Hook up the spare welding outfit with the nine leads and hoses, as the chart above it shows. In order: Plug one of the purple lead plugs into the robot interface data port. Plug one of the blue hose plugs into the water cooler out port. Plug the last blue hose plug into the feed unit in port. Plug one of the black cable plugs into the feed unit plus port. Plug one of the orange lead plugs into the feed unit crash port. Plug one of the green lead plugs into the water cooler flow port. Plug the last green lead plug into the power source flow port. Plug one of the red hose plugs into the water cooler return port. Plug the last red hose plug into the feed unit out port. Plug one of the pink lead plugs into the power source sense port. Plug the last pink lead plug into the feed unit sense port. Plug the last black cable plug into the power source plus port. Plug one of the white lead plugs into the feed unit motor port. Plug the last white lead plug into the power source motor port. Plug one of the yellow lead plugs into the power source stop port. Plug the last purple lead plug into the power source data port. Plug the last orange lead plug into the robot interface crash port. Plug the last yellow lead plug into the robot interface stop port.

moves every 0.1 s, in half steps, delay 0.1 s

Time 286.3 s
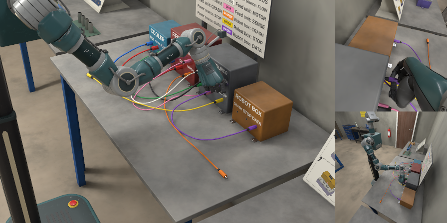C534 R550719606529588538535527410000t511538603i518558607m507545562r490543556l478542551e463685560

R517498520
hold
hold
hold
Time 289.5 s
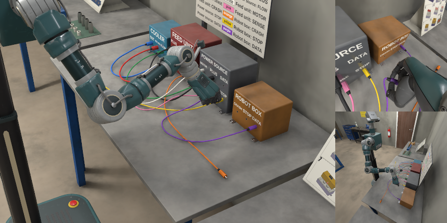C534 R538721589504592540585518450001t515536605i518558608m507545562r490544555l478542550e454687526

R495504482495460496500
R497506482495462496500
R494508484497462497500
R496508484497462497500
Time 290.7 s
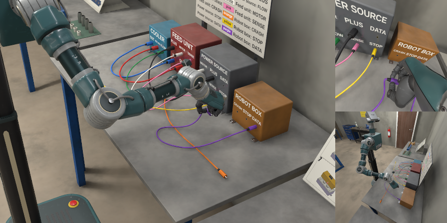C534 R537728577485596524594506534001t513536605i519558608m507545562r490543556l478542551e457673504

R501514490498462493500t502509496i502489494
R501516490500460494500
R501516490500460494500t502509495
R500516492500462494500
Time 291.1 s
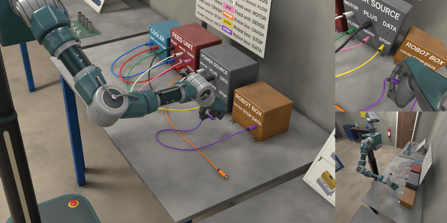C534 R537731575484597519583503556001t513536605i518558608m507545562r490543556l478542551e459671504

R498518493500462494500t503511494i503487492
R498520493502460494500t502509495i502489494
R498524493502460494500
R499526496502464494500
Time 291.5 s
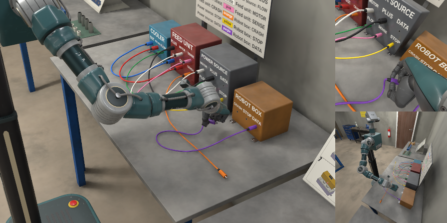C534 R538737573483598514561499579001t513536605i518558608m507545562r490543556l478542551e462673509

R497532497500474494500
R496536499499486496500
R496532499501494498500
R498522501500498500500
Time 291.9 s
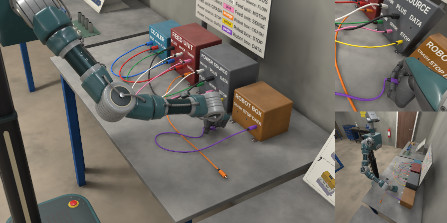C534 R538744572484598512550497587001t513536605i518558608m507545562r490543556l478542551e463675515

R498510501
hold
hold
hold
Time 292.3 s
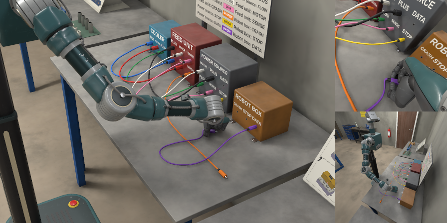C534 R538746573484598512550498587001t513536605i518558608m507545562r490543556l478542551e463676516

hold
Rt502507497i502492496
Rt501502499i501497499
Rt500499500i500501500
Rt500498500
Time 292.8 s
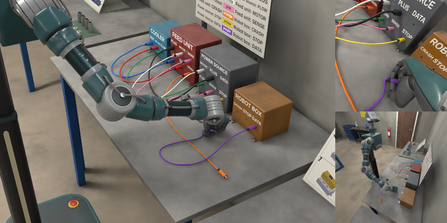C534 R538746573484598512550498587001t513535605i519558609m507545562r490543556l478542551e463676516

Ri499501499
Rt500497500i500502499
Rt500494501i499506499m500499502r500499501l500499501
Rt502492501i499508500m500499505r500500503
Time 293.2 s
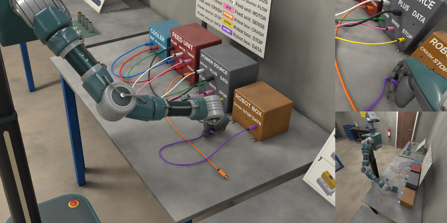C534 R538746572484598512550498587006t513533605i518561608m507545563r490543556l478542551e463676516

Rt503495501i499505500m500499506r500499504l501498505
Rm500500506r500498507l501499504
Rt502500501m500500506l501499506
Rm500499505r500499504l500499504
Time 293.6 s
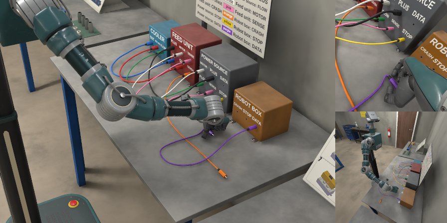C534 R538746572484598512550498587014t516526606i517567608m507544569r490541562l479540555e463676516

R498496499t501501500r500500502l500499504
R498478499m500500502r500500502l500500502
R498456501
R498440501t501500500
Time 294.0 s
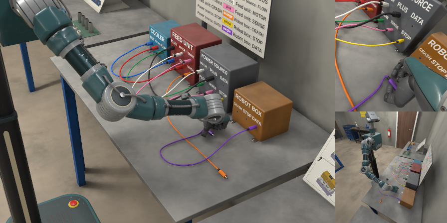C534 R538741572484598512550497587013t517527606i517567608m507544574r490540566l479539560e463674513

R498436499
R498456501e508480481
hold
hold
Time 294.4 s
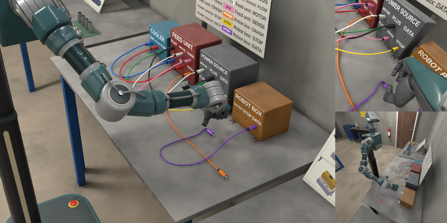C534 R538733572484598512550498587014t517527606i517567608m507544574r490540566l479539560e463671509

hold
R498500499502520501500
R496500499501542502500
R495502496501552504500
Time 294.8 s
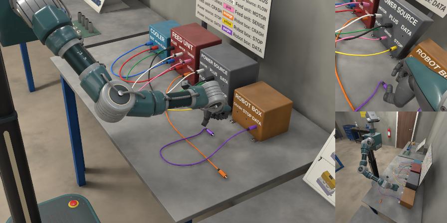C534 R538733573484598514558497581014t517527606i517567608m507544574r490540566l479539560e463671508

R497502497501552504500
R498502499503552503500
R498500501503552503500
R496502501503552503500
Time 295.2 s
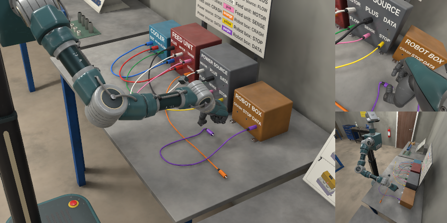C534 R538734572489597522587499550014t517527606i517567608m507544574r490540566l479539560e457671501

R496502501503552503500
R494502500503552503500
R496502501503552503500
R496502501503552503500
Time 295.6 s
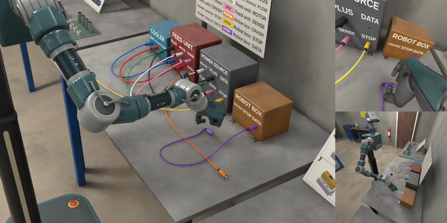C534 R538734572495596528598500519014t517527606i517567608m507544574r490540566l479539560e453675502

R496502499504552501500
R496502499502552501500
R496502501502552501500
R497502503504552501500
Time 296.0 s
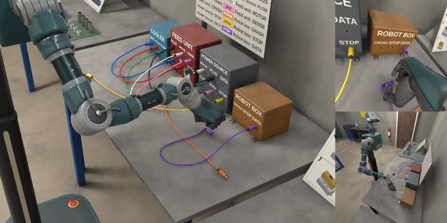C534 R538734572505595531598501481014t517527606i517567608m507544574r490540566l479539560e446684508

R495502503504552501500
R496500501504552501500
R497500503502552501500
R497502503502552501500
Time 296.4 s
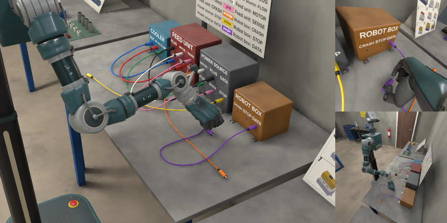C534 R538735572516594531584504445014t517527606i517567608m507544574r490540566l479539560e442692519

R495504503502550499500
R495502503502550499500
R497500503502552499500
R497500503502552499500
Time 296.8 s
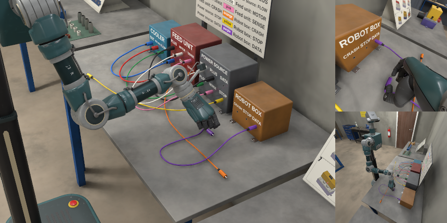C534 R538735572528593525553506416014t517527606i517567608m507544574r490540566l479539560e440698536

R497502503502552499500e514500558
R497502503501552498500
R497500503501550498500
R497500503501550498500e529488544
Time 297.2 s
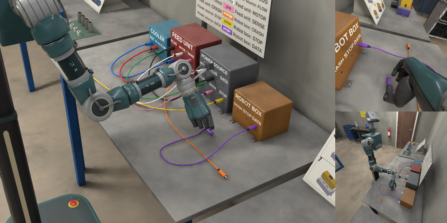C534 R539736572537592514518508402014t517527606i517567608m507544574r490540566l479539560e443697548

R498500501501552496500
R498502499501552496500e533482545
R497502503501550498500
R498500501499550498500
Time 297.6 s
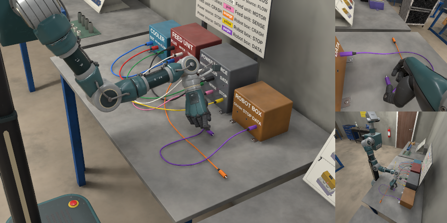C534 R539737571541591502485509402014t517527606i517567608m507544574r490540566l479539560e448695555

R498500501499552498500
R498500499499552498500
R499500502501548498500
R498500501501530498500
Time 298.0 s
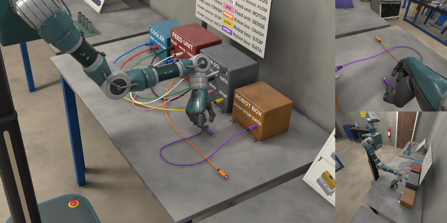C534 R539737571541590486450509414014t517527606i517567608m507544574r490540566l479539560e455689566

hold
hold
hold
hold
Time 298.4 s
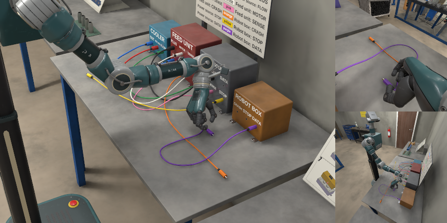C534 R539737571540590483443510419014t517527606i517567608m507544574r490540566l479539560e458686569

hold
R501512502
R504528501
R502534501498502499500
R500530500
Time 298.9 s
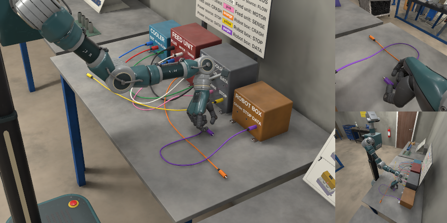C534 R540741571539590483442509419014t517527606i517567608m507544574r490540566l479539560e460685570

R498524501
R496518501
hold
hold
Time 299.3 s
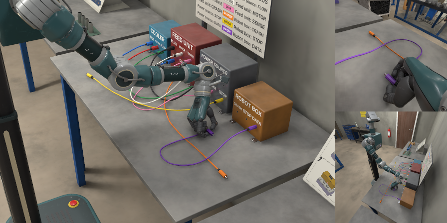C534 R540746571540590482442509419013t517527606i517567607m507544574r490540566l479539560e461684571

R498502501
hold
Rt500503500i500498501
Rt500505500i500496501
hold
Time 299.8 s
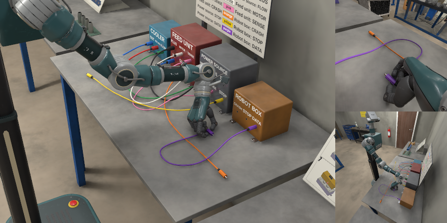C534 R540746571540590481442509419012t517528607i517566607m507544574r490540566l479539560e461684571

Rt500503500i500495501
Rt500502500i501495501
hold
Rt500502500i501495500
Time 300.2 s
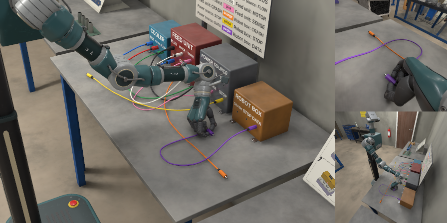C534 R540746571539590481442509419005t517532607i518561608m507544574r490540566l479539560e461684571

Rt501506496i501493496m500500499r500500499l500500499
Rt502516490i503485490m500500497r500500497l500500497
Rt504524484i505478484l501500497
Rt503522487i505479486m500500497r500500497
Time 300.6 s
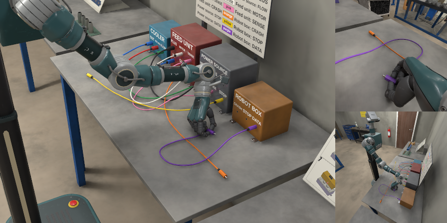C534 R540746571539590482442509419001t517535604i518558606m507544572r490540564l478539558e461684571

Rm500500497r500500497l501501498
Ri505479486m500500497l501500498
Rt504521487i505478485m500500497r500500497l500500498
Rm500500497r500500497l500500498
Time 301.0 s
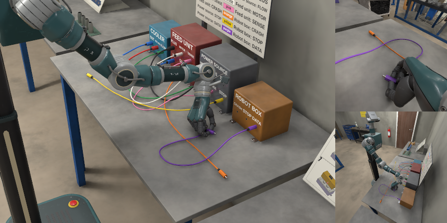C534 R540746571540590482442509419000t517536605i518558607m507544568r491540561l479540555e461684571

hold
R498488499m500500497r499501497l500501498
R498474501500496500500
R496454507502486499500i505479485m500500497l500501498
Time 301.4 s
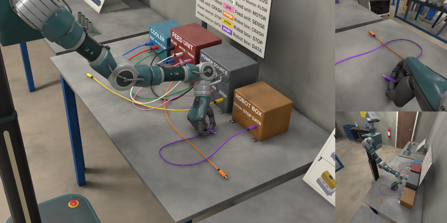C534 R540744571540590482443509418000t517536605i518558608m507544565r490541557l479541552e460685571

R494444515504476499500t503516491i504482489m500500497r500501498l500501498
R489446524506464500500t502512494i503486492
R488454532508456500500t502513493m500501499r500501499l500501499
R487462536508454500500t503515491i504483489r500502500
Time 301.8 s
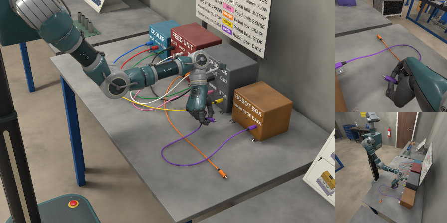C534 R539733576542590497464513408000t517536605i518558608m507544562r490542555l478542551e452691566

R490464535508454500500i504484490
R490466533508452500500t502510494i503488493m500501499r500502499
R490466533508452502500t501509495i502489494
R490468533507454504500m499500500
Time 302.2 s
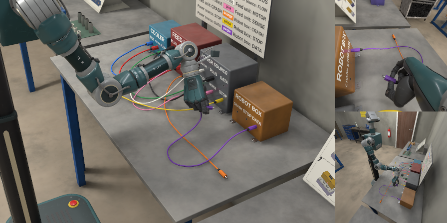C534 R537727583540590514494518402001t517536605i522558608m507545562r490544555l478542550e448694562

R490466533507454504500t502510495m500500501r499500500
R490466535507452504500
R491466537507452504500e517496463
R499472539505454506500e531486459
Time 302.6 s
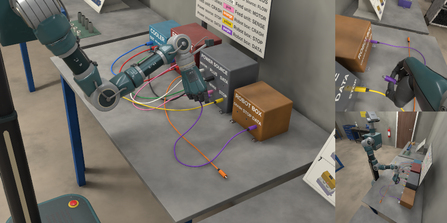C534 R535720591530590531527523406002t517535605i518558608m507546562r489544555l478542550e446696557

R507484540505456506500t503512494i503488493e531484474
R515504534503470505500t502511495i502489494
R517520522501488502500t502513493i501487492
R512516510t503512494
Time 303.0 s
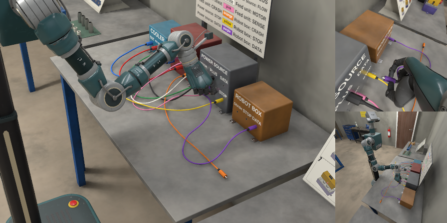C534 R537718599517591538549526417001t516535605i521557608m507546562r489544555l478542550e452693552

R503504503t503510495i500490494
R498498499501500498500
hold
Rt503512494i503489494
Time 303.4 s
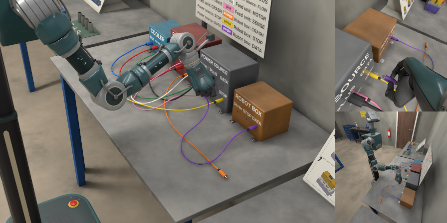C534 R538720600517590539550526417002t517535605i518557608m507546562r489544555l478542550e452693553

Rt502511495i502490495
R501498502
R514498510499498502500i499489494
R528498519501494502500
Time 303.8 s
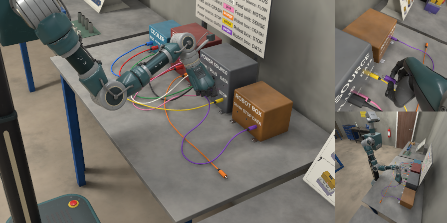C534 R539720600517590539550526417002t517535605i519558608m507546562r489544555l478542550e452693553

R534498520501494502500
R528496517499496502500
R514496510
Rt503511495
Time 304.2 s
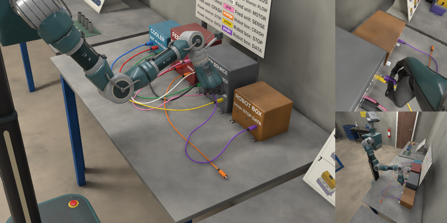C534 R546720604514591540552527419002t517535605i520558608m507546562r489544555l478542550e458689557

R496498499
hold
hold
hold
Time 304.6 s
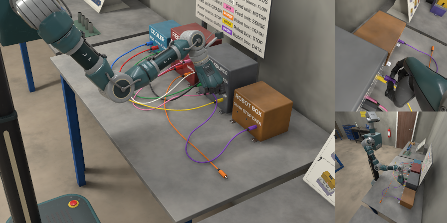C534 R546720604514591540552527419002t518535606i520558608m507546562r489544555l478542550e458689558

R501500502
R507500504500502500500
R508498507
R508498507
R506496508499502498500e514490502
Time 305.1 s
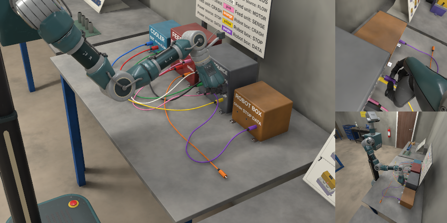C534 R547720604514591540551527419002t518535606i520558608m507546562r489544555l478542550e459688559

R504496507499504498500t502512494i501488493e517488499
R507494506500506500500t503514492i502486491e517486499
R506494508500506500500t504517490i503484489e516486503
R505494510500504500500t505519489i504482488e513490506
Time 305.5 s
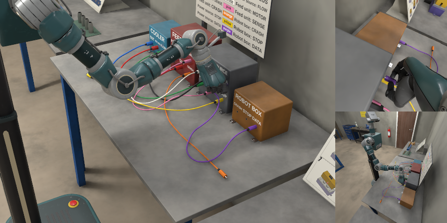C534 R549719605516591538549527417001t516535605i518557608m507546562r489544555l478542550e462685559

R505498510500504500500t505521487i505481486
R507498511t505523485i505479484
R507498511501502498500
R508498509502504499500
